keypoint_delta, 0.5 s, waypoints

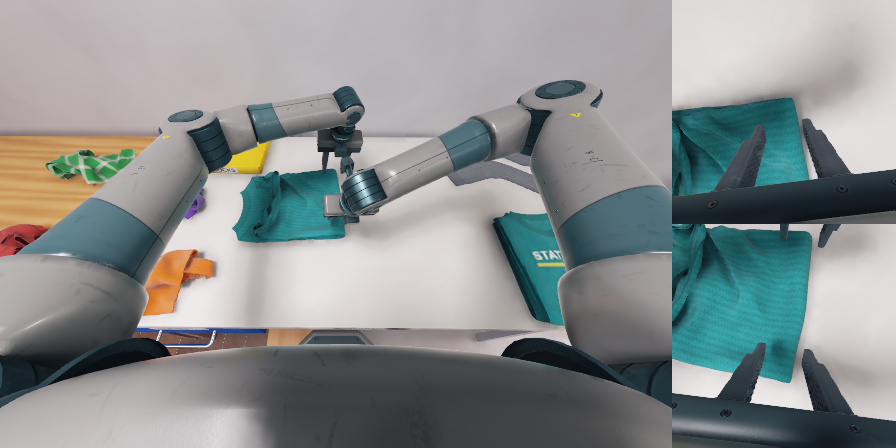R 12 557 385, -16 90 41, 98 11 13, 52. L -9 560 584, -14 97 20, 99 12 11, 52. Base. Head 0 57. Camera 1435, 0 84 54, 100 0 0

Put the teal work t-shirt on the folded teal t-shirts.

R498553501500501498499501499 L498554501 E500500
